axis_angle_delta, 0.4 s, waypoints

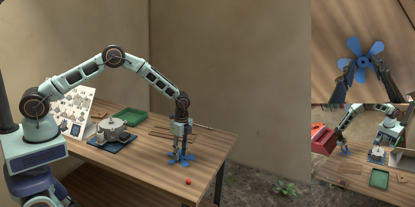R 583 -249 32, 0 0 -100, 99 17 0, 44. Base. Camera -111 -1040 742, 52 76 -39, 82 -57 0

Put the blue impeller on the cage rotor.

position: 0.0 0.0 -0.1; gripper: 2.4
